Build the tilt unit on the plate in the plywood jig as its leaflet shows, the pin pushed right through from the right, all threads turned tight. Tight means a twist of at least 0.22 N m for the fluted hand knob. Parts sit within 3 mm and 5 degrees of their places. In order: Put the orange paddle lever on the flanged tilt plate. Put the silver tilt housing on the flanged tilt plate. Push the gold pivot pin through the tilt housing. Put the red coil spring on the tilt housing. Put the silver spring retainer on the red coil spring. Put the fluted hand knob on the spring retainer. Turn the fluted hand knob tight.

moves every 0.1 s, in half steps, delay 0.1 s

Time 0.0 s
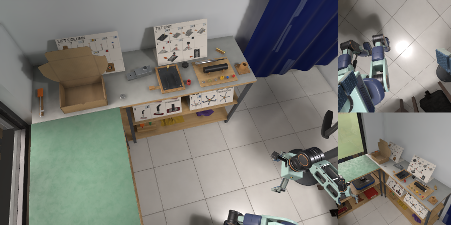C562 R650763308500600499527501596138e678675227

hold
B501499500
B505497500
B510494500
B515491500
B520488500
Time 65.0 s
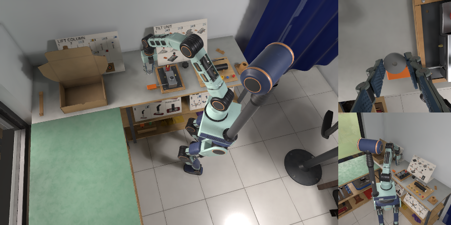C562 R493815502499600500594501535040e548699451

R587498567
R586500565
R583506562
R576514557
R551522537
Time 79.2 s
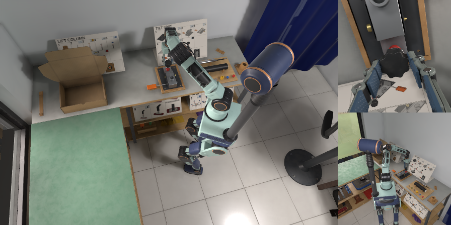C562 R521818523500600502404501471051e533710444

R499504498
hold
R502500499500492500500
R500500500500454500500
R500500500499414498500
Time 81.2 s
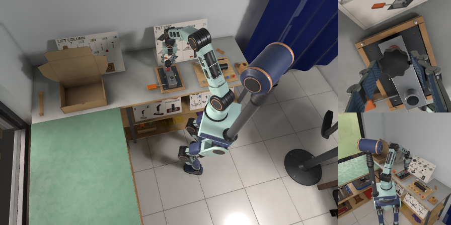C562 R521818523500600502594499535061e557698459

R500500500499394498500
R501500502499394498500
R501500502499394498500
R500500500499392498500
R500500500501392497500
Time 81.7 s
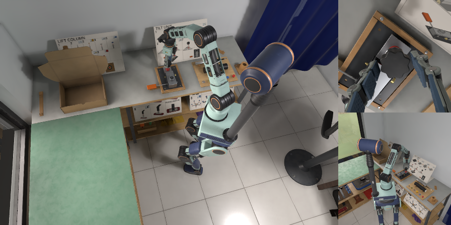C562 R521818523500600501521499598061e564698464

R500500500501390497500
R500500500499390498500
R500500500499394498500
R500500500501394497500
R500502500501392497500
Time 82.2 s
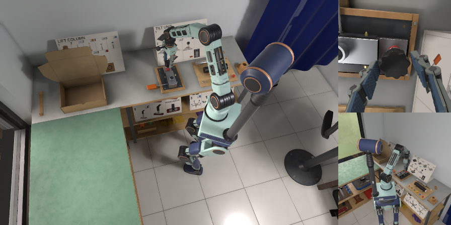C562 R521818523500600502427499568061e571698469

R500502500499392498500
R500500500499394498500
R500498500501392497500
R502500499501392497500
R500502500499396498500
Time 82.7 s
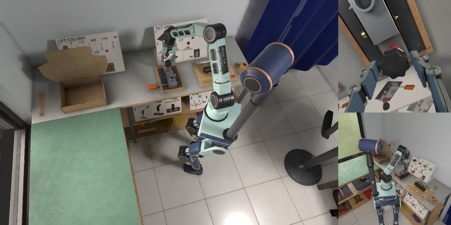C562 R521818523500600502404500473061e578700474

R500500500499410498500
R500500500499424498500e527514523
R502502499499432498500e546528537
R501502502500458500500e542526532
R501500502500486500500
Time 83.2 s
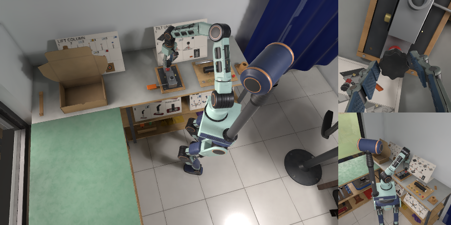C562 R522818523500600501442501419061e587705481

R497498499500498500500
R498500501500500500477
hold
hold
hold
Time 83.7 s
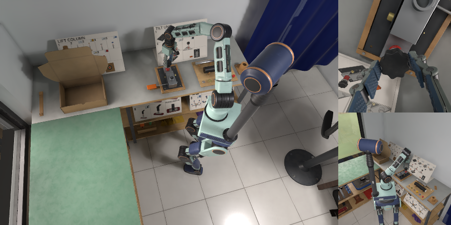C562 R521818523500600501443501418051e587706482

hold
hold
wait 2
R500500500501544502500e506502504
R500500500501588502500
R500500500499604503500
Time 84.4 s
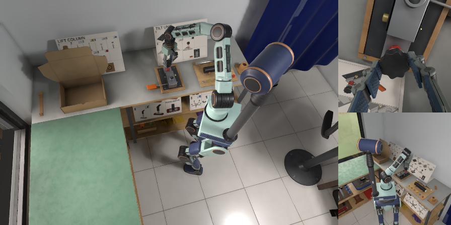C562 R521818523500600502420501440050e586705481

R500500500500606504500
R500500500500604504500
R500500500500604504500
R500500500500604504500
R502500499502606506500
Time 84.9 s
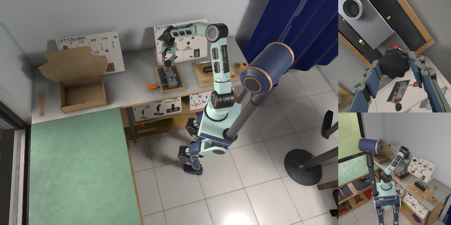C562 R521818523501600500406501535050e579702476

R502500499502604506500
R502500499502606506500
R499498498502606504500
R499498498503604503500
R501498497503604503500
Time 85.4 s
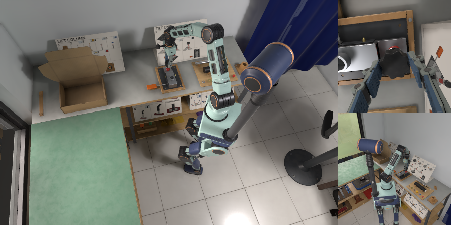C562 R521819523500600500479500598050e572699471

R501498497503602503500
R501498497503606501500
R499498498503606501500
R499498498503606501500
R499498498501604502500
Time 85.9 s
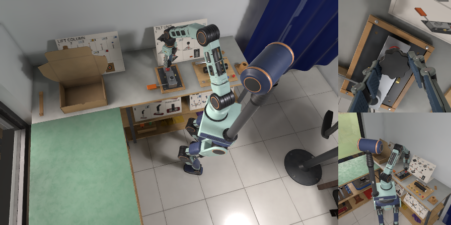C562 R521819523499600501570500571050e565698465

R499498498501602502500
R501498497501606502500
R501498497499606503500
R499498498499604503500
R501498497500604504500
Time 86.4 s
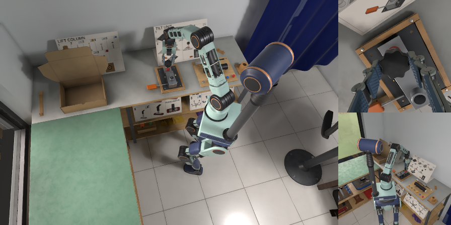C562 R521819523501600501598499481050e557698460

R501498497502604504500
R501498497502604506500
R501498497502606506500
R501498497502604506500e484502483
R499498498503604503500
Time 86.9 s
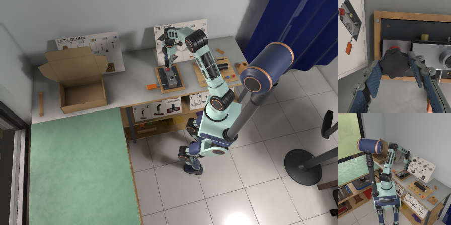C562 R521819523500600500538500408050e551700456

R499498498503606503500
R499498498503606503500
R499498498503606503500
R498500496503604501500
R498500496502604499500
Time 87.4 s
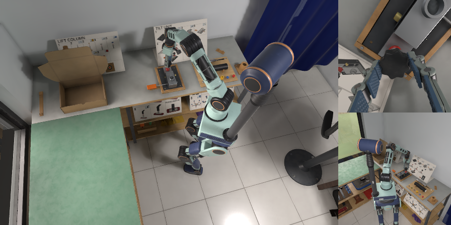C562 R521819523499600501443500418050e544703451

R498498496500596500500
R498498496500562500500
hold
hold
R498498496500500500500
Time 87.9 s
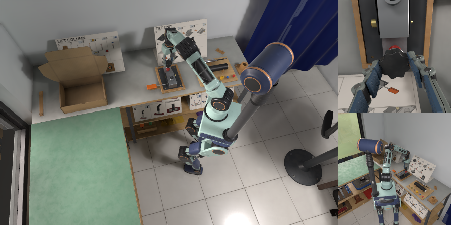C562 R521819524500600501412500453050e540705448

hold
R500500500
hold
hold
hold
R499500498500500500511
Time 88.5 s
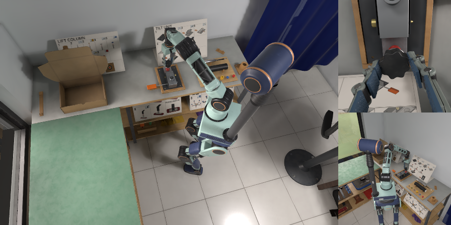C562 R521819524500600501412500453050e540705449

hold
hold
hold
R503500501500496500500
R500500500500462500500
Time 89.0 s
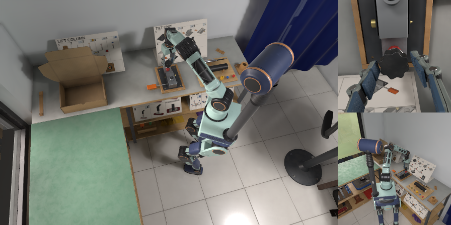C562 R521819523500600501412500453062e540705448

R499500498501422497500
R502498499501398497500
R500498500499394498500
R501500502499394498500
R500500500499392498500
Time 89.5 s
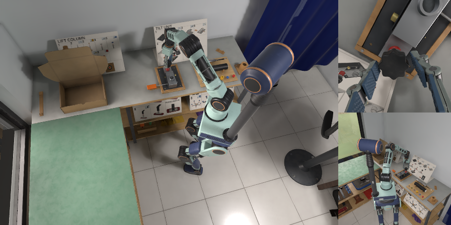C562 R521819523500600501471501404062e546702452

R500500500499392498500
R500498500499396498500
R500498500501394497500
R500500500500394500500
R500500500499394498500
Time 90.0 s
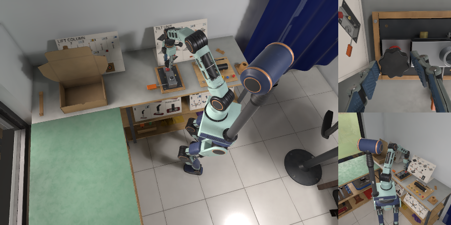C562 R521819523500600502566501425062e554699457

R501500502499396498500
R500500500499396498500
R501500502501394497500
R500500500501394497500
R500500500499394498500
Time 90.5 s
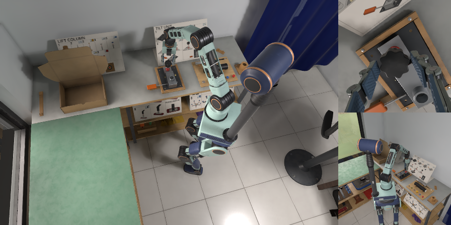C562 R521819523500600502599500515062e560698461

R500500500499394498500
R500500500499396498500
R500500500499396498500e531502522
R501500502501394497500
R501500502501394497500
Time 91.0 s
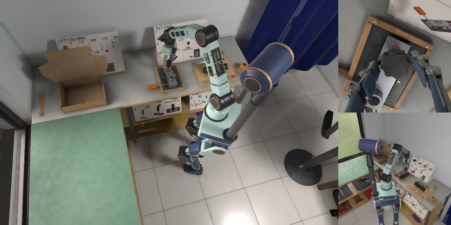C562 R521818523500600501540499592062e568698467

R499500498499394498500
R500502500499394498500
R500502500501394497500
R500500500501394497500
R500500500499394498500
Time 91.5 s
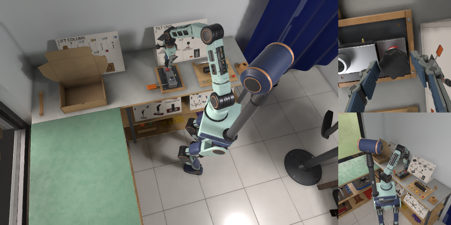C562 R521819523500600502443498582062e574699472

R501500502499396498500
R500500500501396497500
R500500500501394497500e529512522
R500500500501394497500
R501500502499396498500
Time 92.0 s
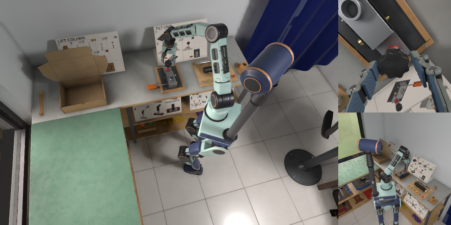C562 R521818523500600502400500497062e582702477

R499500498499394498500
R500502500499404498500
R500502500501412497500e531524528
R500502500501426497500e547540539
R503500501500460500500
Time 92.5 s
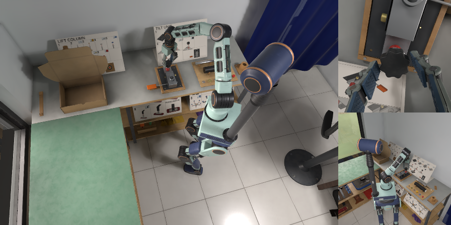C562 R521819523500600502442502419062e590709485

hold
R497498499
R498500501500500500477
hold
hold
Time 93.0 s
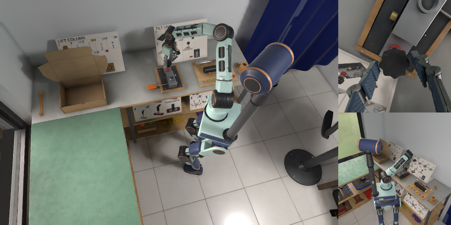C562 R521818523500600502451501413058e592710486

hold
hold
hold
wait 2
R502500499500546500500
R502502499501590502500e484484487
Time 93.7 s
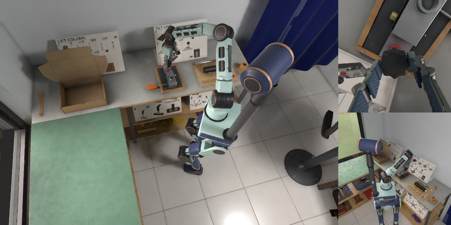C562 R521818523499600501447501415050e591709485

R502502499499604503500
R500500500499606503500
R500500500499604503500
R500500500500606504500
R500500500500604504500
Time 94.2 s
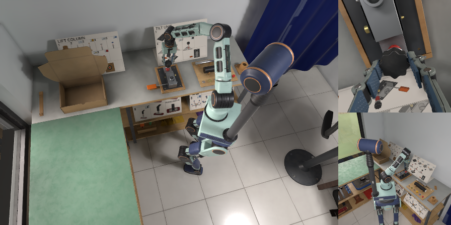C562 R521819523501600502400501497050e584704480

R499500498500604504500
R499500498501602506500
R499500498502604506500
R499500498502606506500
R499500498502604506500
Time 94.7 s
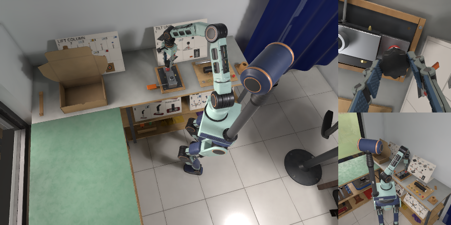C562 R521819523501600500443500582050e577701474

R499500498502604504500
R499500498503602503500e481490480
R499500498503602503500
R499500498503606503500
R497500499503604501500
